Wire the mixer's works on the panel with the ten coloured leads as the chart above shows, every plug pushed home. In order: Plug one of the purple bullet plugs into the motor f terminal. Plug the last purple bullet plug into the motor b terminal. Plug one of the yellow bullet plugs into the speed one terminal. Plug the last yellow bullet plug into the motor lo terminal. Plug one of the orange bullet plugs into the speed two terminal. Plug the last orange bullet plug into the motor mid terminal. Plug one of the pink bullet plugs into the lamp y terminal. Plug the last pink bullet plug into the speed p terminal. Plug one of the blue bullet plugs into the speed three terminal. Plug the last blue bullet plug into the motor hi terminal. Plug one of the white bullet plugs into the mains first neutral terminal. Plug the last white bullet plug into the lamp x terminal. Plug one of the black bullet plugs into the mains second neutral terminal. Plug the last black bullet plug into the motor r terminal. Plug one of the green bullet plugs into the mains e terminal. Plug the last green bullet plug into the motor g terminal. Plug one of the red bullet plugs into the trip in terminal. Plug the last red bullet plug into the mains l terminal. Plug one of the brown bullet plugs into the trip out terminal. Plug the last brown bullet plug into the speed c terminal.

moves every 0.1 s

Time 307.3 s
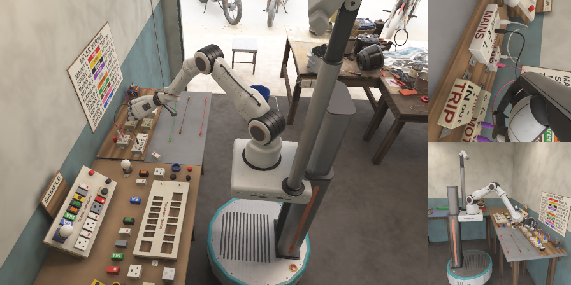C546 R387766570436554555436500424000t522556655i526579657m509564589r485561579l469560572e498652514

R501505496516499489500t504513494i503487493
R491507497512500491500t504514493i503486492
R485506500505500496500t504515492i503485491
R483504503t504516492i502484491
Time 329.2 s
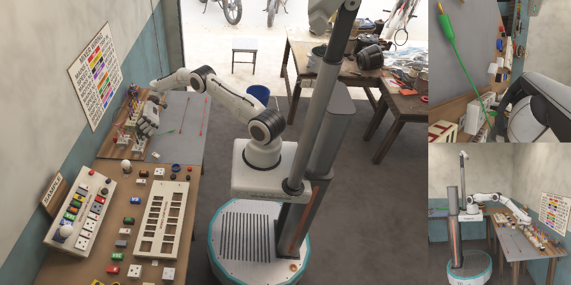C546 R399770528429556457550496413000t523553655i526577658m509564589r485561579l469559572e490680521

R501500499
hold
R501501499i502492495
R501501499t503509495i502491494
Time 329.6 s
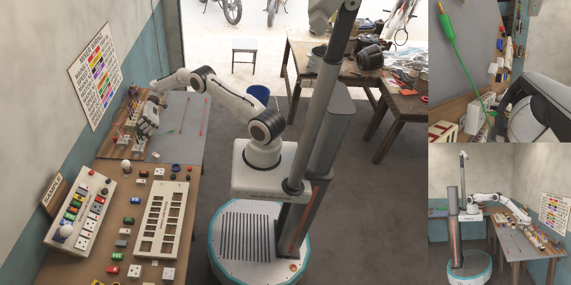C546 R399770528429556457550496413000t523553655i526577658m509564589r485561579l469559572e490680521

R501501499t503511495i502489494
Rt503512494i502488493
Rt503514494i503486492
Rt503515493i503485491
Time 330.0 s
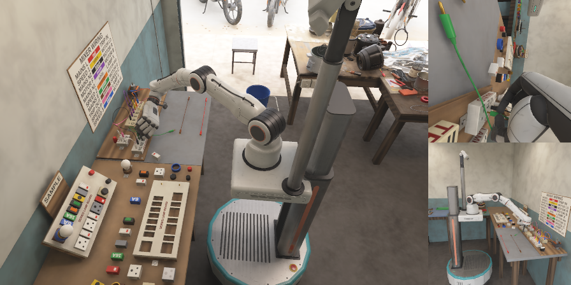C546 R399770528429556457550496413000t523553655i526577658m509564589r485561579l469559572e490680521

Rt504516492i504484490
R501501499t505525486i505476484m500499501r500500501l501500501
Rt506530482i507472479
R502503499r500501500
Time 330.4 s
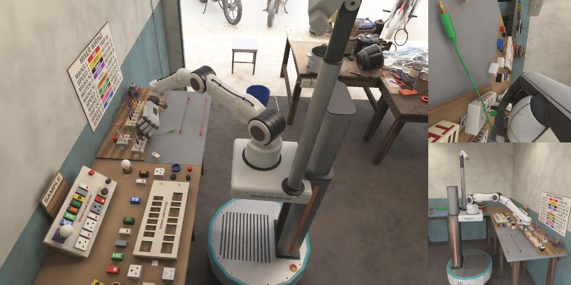C546 R399771528429556457550496413000t523553655i526578658m509564589r485561580l469559573e490680521

R502506499t506531481i507471478r500500499l500500499
R501507499m500501500
R502509500
R503510501
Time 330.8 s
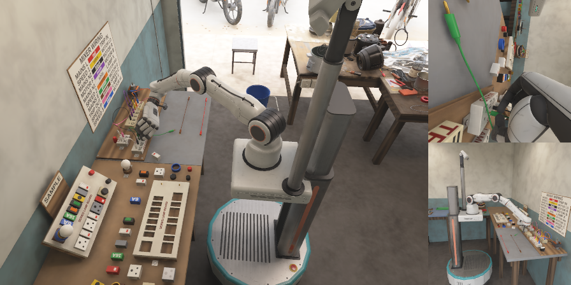C546 R399772528429556457550497413000t523554655i526578658m509564589r486561579l468559572e490682521

R502510501
R503510501
R503512502
R502512501
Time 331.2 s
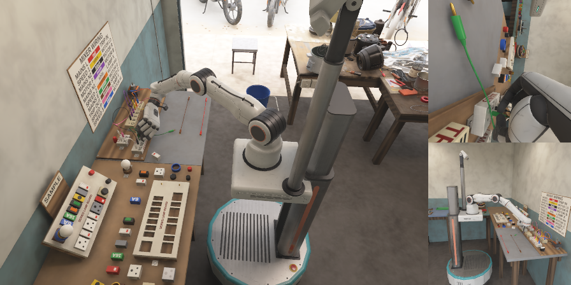C546 R400774528429556457550497413000t520555654i526579658m509564589r486561579l468559572e490684522

hold
R501510500500500500500
hold
hold
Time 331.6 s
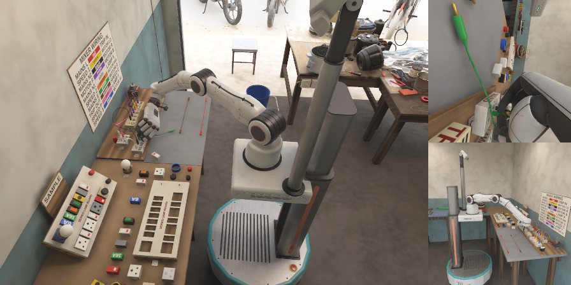C546 R399774529429555457550497413000t519556654i526579658m509564589r486561579l468559572e490684522

R501505499t509527484i507470479l500500501
R501501499t508517490i505480486m500498504r500499502l501498503
R500500499t506500498i501498495m500495508r500498505l502497507
R502500500t505491501i499508498m500498513r500497512l501498507
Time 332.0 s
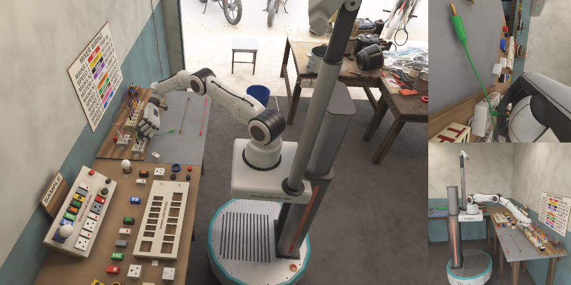C546 R399774528429556457550496413000t520555654i526579658m509562593r486560582l469557575e490683522

R508496505t505489501i499509499m500500511r500498511l501499505
R516490510501500499500t502490502i499510501
R521485513505500493500t500496500i499503500m500500503r500500503l501500502
R522485514510501486500t499500500m500500502r500500502l501500502
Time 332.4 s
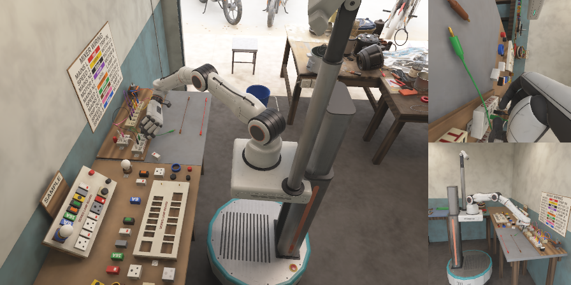C546 R405771533431560459549497413010t525545655i525589657m509561604r486557593l469556580e492677523

R518486511514502481500i500498500l500500502
R513489507516503477500l500500503
R510492506517505475500
R509494506517506475500
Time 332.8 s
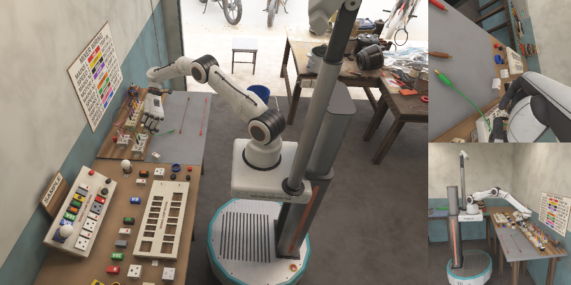C546 R412768537450583475545501411008t524545655i525588657m509561605r486557594l469556583e492665517

R510496507516506475500l501499501
R511497509515506475500
R514500511515507474500
R516502514513508476500
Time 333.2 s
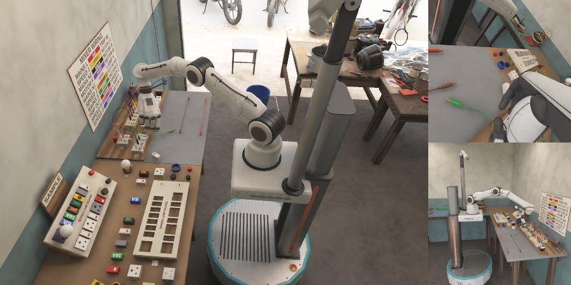C546 R419768543483599500537506407008t524546655i525588657m509561605r486557594l470555585e487666512

R522507519510506482500
R525510523506504489500
R522509520503502495500
R516507514
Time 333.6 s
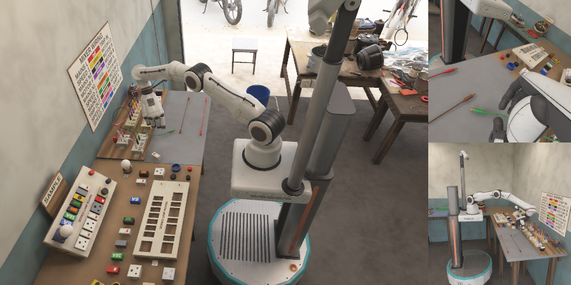C546 R430771553508599512531509405008t524546655i525588657m509561605r486557594l470555585e486673514

R508503505
hold
R500499499
hold
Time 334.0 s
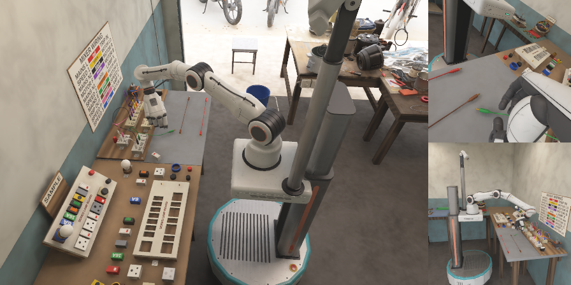C546 R432772555508599513531510405008t524546655i525588657m509561605r486557594l470555585e487673515

R502500499
R505504498500498500500
R508510496501495499500
R510517494502488496500
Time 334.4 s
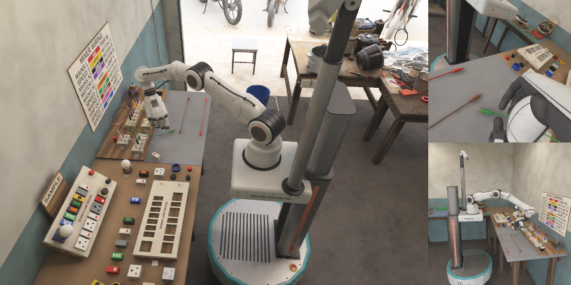C546 R434775554508599513534510407008t524546655i525588657m509561605r486557594l470555585e487672514

R511520493502482495500
R510523493502483495500
R508522496502488497500
R504518497502494498500
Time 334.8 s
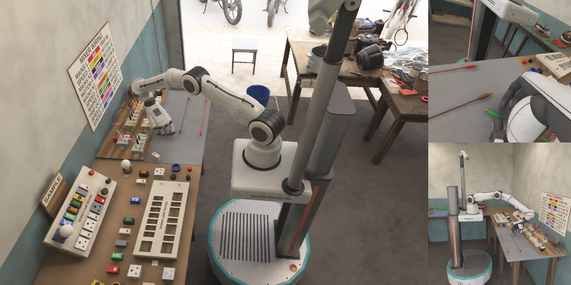C546 R438785553511598518555509417008t524546655i525588657m509561605r486557594l470555585e483676511

R502511498
R501505499
R501502500500500501500
hold
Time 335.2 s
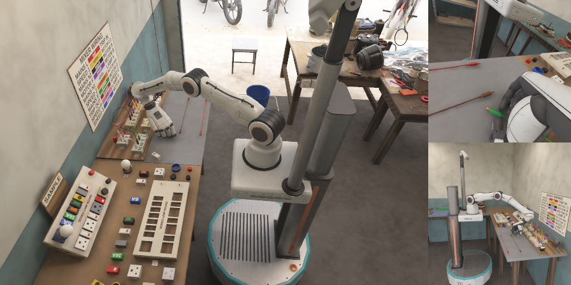C546 R438788552511597519557510418007t524546655i525587655m509561605r486557594l470555585e482677511

hold
hold
R500501499i499501502
hold
hold
Rt500505500i500496501
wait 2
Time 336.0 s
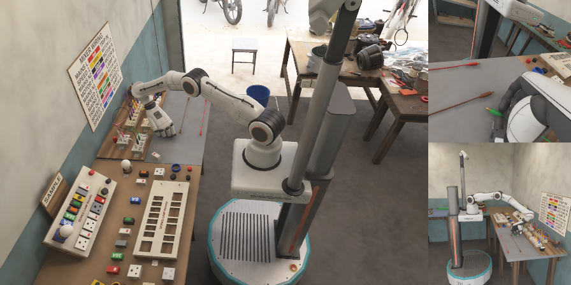C546 R438788552511597519557510418002t524549655i525584656m509561605r486557594l470555585e482677511

R501501500t500503500i500496501
Rt500503500i500496501
Ri500496501
Rt500499500i500499501
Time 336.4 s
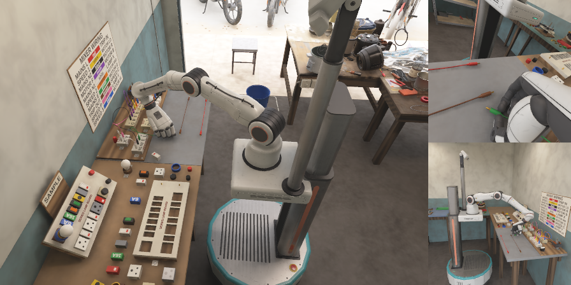C546 R438788552511597519557510418000t524552655i526581656m509561605r486557594l470555585e482677511

Rt500501499i500499499m499501499r500500499l500500499
Rt501503498i501497498m500500496r500500496l501501496
Rt501504498m500500495
R501499500t501504498m500500495r500500496l501501496
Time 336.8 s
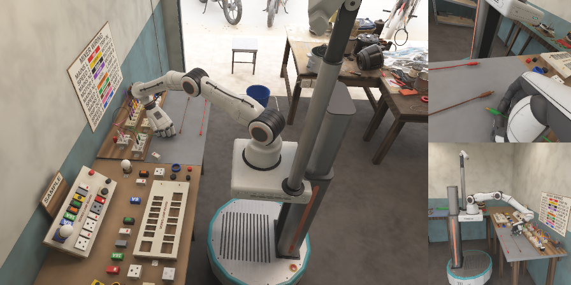C546 R438788552511597519557510418000t524552654i526580655m509562603r486557592l470556582e482677511

R501497500m500500495r500500496l501501496
R501495500m500500496r500500496
R500492499i500497499m500500496r500501496l500501497
R500489499m500500496r500501496l500501497
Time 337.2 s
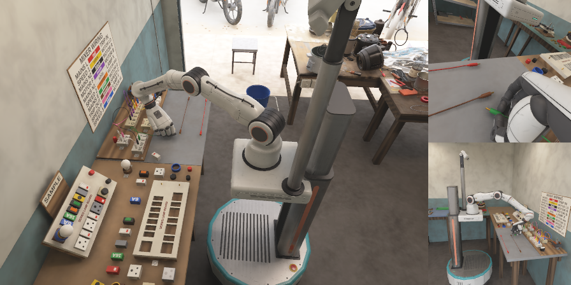C546 R438786552511597520557510418000t525553654i526580656m509562596r486557587l470557577e483676511

R501487499t500501500i500498500m500500496r500501496l500501497
R501485499i500499500m500501498r499501497
R501484499m500501501r499501500l500500501
R501488499m500501503
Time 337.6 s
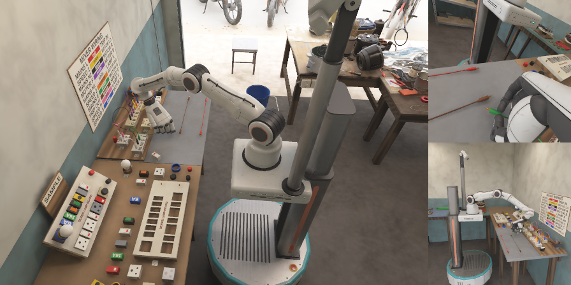C546 R438781552511597520557510418000t524553654i526580656m509562593r486558583l470558575e484671510

R501494500i500498499m500500503r500501502l501499502
hold
hold
hold
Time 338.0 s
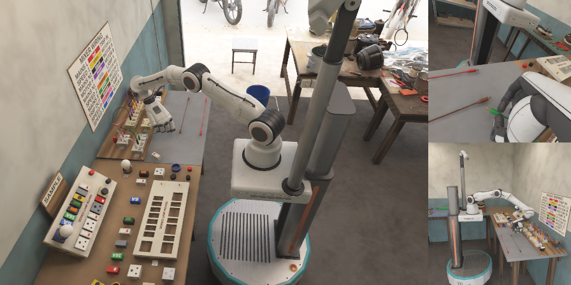C546 R438779552511597519557510418000t524552654i526580656m509562596r486559585l470557577e484671510

R499487499499500501500t501504499i501496498l500500501
R496476498497499505500t501506498i501494497m500500498r500500498l500501499
R494472498492498514500t501507498i502493497m500501496r500501497l500501497
R493476498487498522500t501508497i502492496r500501496
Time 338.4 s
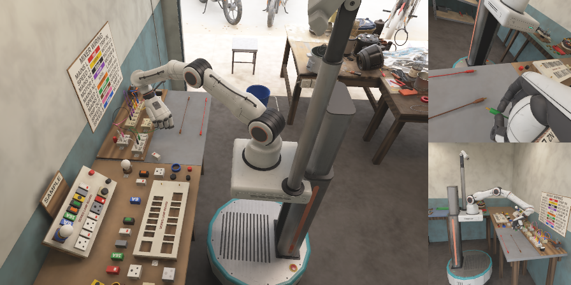C546 R435771551501599514557511419000t525554654i526579656m509563594r486559584l469558576e487663510

R492480500484497527500t501509496i502491495m500501496l500501497
R492485500483496528500t501510495i501490494r499501497
R491489500483496529500t501511494i501488494
R490491499483497528500t502513493i502487493
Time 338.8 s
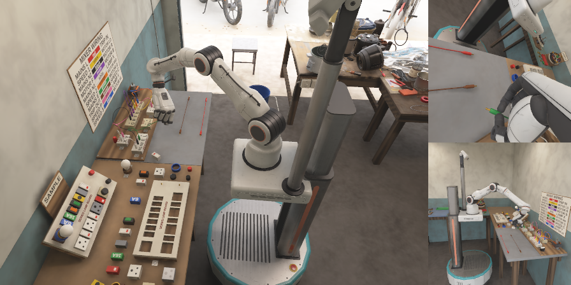C546 R430765550466594493557515419000t524554654i526578656m509564590r486560580l469559573e497654515

R488493500484499528500t502513494m500500499r500501499
R487495499485503528500i503487493
R485496498488509526500t502513494
R483496497491515523500
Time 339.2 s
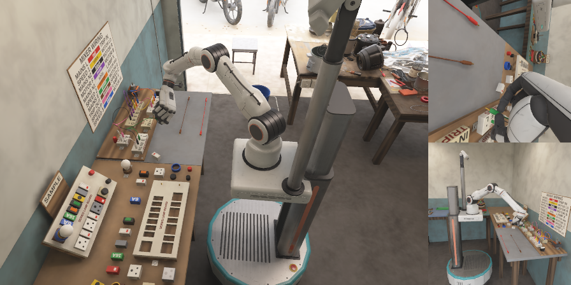C546 R421761549428565476546519413000t525555654i528578656m509564589r486561580l469559573e504655522

R480496497495523516500
R478496497498529509500
R479496497500531504500
R480498498500533501500
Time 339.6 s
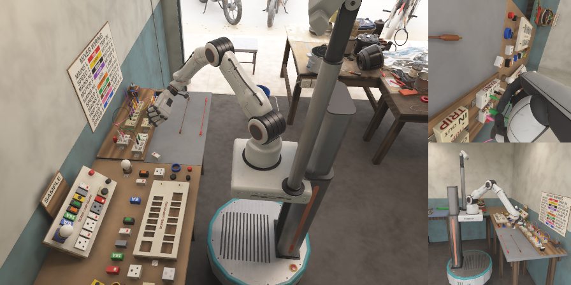C546 R410759550414551506505520402000t525555654i528578656m509564589r486561580l469559573e508645518

R480499500500533500500
R480500500500533500500
R480500501500532500500
R478502502500532500500
